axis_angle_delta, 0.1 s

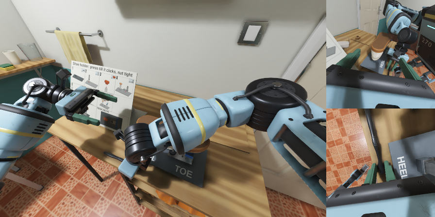R 421 82 22, 17 23 -96, 86 -50 4, 22. L 538 164 205, -22 -94 -26, -97 23 -2, 110. Base. Camera 218 -7 461, 77 -7 -64, -8 -100 0

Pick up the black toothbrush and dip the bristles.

right rotation: 0.06 -0.21 -0.98 0.1; gripper: 0.0
left position: 0.0 0.0 0.0
base: 0.0 0.0 0.0
